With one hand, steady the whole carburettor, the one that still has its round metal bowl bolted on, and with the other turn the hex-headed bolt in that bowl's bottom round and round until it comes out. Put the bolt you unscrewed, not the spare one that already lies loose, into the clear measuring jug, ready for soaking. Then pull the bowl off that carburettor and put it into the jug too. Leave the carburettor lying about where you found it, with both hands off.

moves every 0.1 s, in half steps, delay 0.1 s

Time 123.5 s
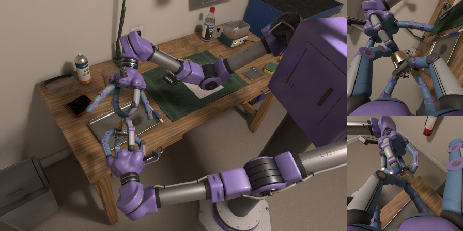C548 R469676400492567426430549552004t500489663i635500667m498512664r366500666 L469685389474500597592532524038t500526675i560500679m497468679r441500678

R500516482500482518500t500522479i492500505r508500505
R500516484500484518500i492500505r508500505
R501514485502484516500i492500504m504466465r508500504
R503514487502484516500r508500504
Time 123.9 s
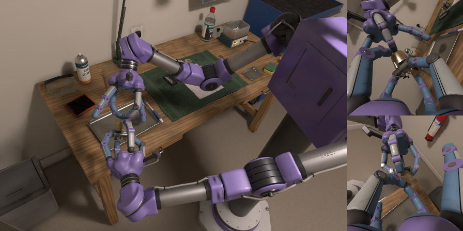C548 R469677399491566426418537543003t500489662i625500673m496512663r376500673 L469686388473501596591532525038t500526675i560500679m497468679r441500678

R501512487502482518500i496500502m504466465r507500504
R501512487502482520500i495500502r505500503
R502512489501480520500
R502512489500484516500
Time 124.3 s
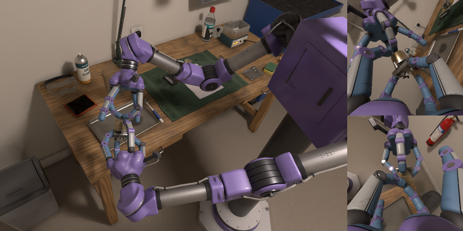C548 R469677399491567426409525533004t500489662i618500676m496513663r384500677 L469686389473501596591532525038t500526675i560500679m497468679r441500678

hold
hold
R502510489500498500500
hold
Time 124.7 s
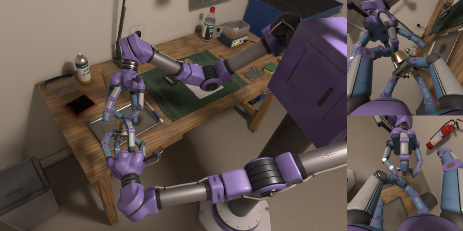C548 R469677399491566426406520528004t500489663i616500677m497513663r384500677 L469686389473501596591532525038t500526675i560500679m497468679r441500678

hold
R503508495500500498500
R502502502499502496500
R503498503
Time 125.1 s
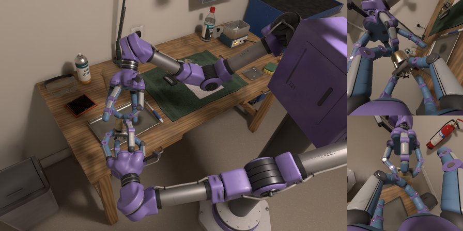C548 R469677399492566426406520528004t500489663i616500677m497513663r384500677 L469686389473500596591532525038t500526675i560500679m498468679r441500678

R503496505
R501494506
R502494508
R501494506
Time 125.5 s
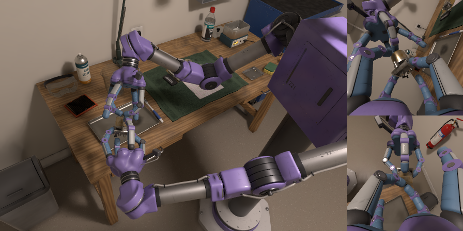C548 R469675401492566426407521529004t500489663i616500677m497512664r384500677 L469684391474500597591532525038t500526675i560500679m499468679r441500678

R501496504t500523477
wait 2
Rt500518483m502472474
Rt500507495m501489493
Rt500499500m500501500
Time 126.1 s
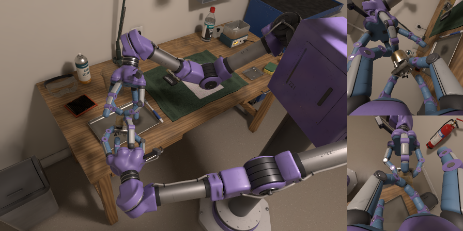C548 R469675402492566425407521529004t500489663i616500677m498512664r384500677 L469684391474500597591532524038t500526675i560500679m500468679r441500678

R500500502t500497500m499504500
Rt500495500m499506500
Rt500494500i514500492m501506500r485500492
Ri520500489r480500489
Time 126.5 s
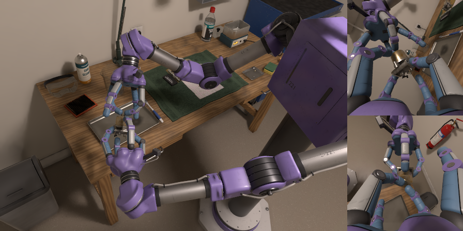C548 R469675402492566426407521529012t500485664i616500677m497516664r384500677 L469684391474500597592532524038t500526675i560500679m500468679r441500678

Rt500498499i520500488m502501499r481500488
R500500500500502498500i516500489r485500489
R500500500499510488500i511500492m501500500r489500491
R500498502499522476500i507500494
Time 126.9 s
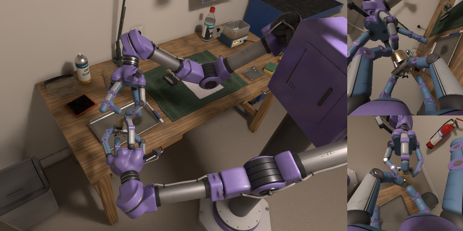C548 R469675402492566425407523530017t500482663i641500662m499518663r360500662 L469684391474500597592532524038t500526675i560500679m500468679r441500678

R500498502495532462500r496500497
R501498504496540454500i502500498
R501498504496540456500i503500497r499500499
R502498502496534464500
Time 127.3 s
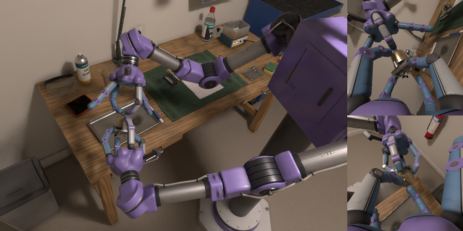C548 R469674403492566426428548550017t500482663i642500661m500518663r354500657 L469684391474500597592532524038t500526675i560500679m500468679r441500678

R500500502498526472500i505500496
R500500500499520478500r497500497
R500498500498514484500i504500497
R500500500498508490500
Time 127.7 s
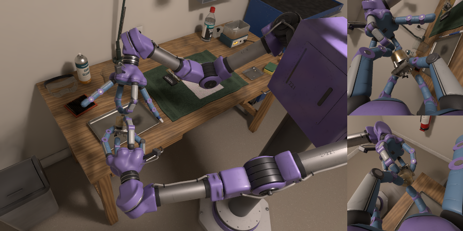C548 R470674403492567426449561560017t500482663i646500658m500518663r357500660 L469684391474500597592532524038t500526675i560500679m500468679r441500678

hold
R500500500
hold
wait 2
R502502500500500502500
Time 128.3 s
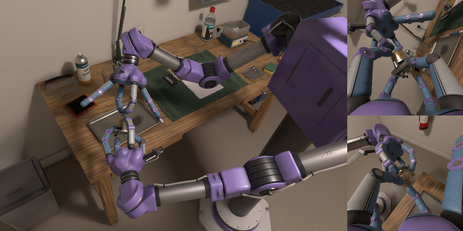C548 R470674403492566426452563561017t500482663i645500658m500518663r357500660 L469684391474500597592532524038t500526675i560500679m500468679r441500678

R502504498
R501506496500500502500
R499504496
R500502498
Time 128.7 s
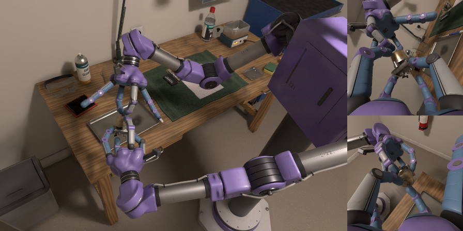C548 R470675402491566426451562561017t500482663i645500658m500518663r357500660 L469684391474500597592532524038t500526675i560500679m500468679r441500678

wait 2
Rt500505500m500495500r497500497
hold
Rt500505500m500495500
Rt500505500m500494499r497500497
